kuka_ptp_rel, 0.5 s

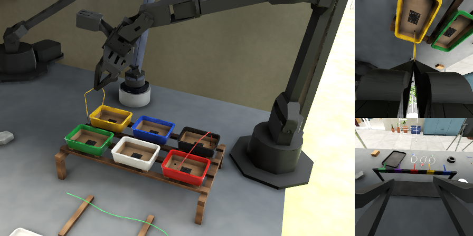R joints -47 -59 154 56 60 99, 279 -491 197, 83 16 -53, 23 -97 6, 66. L joints 62 -3 107 2 42 -4, 264 72 185, 24 -50 -83, 91 42 1, 0. Camera 788 524 542, -76 -35 -54, -46 88 8

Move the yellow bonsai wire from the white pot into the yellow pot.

L: PTP_REL {A1 -0.51, A2 -5.23, A3 18.22, A4 7.62, A5 -28.19, A6 -8.28}
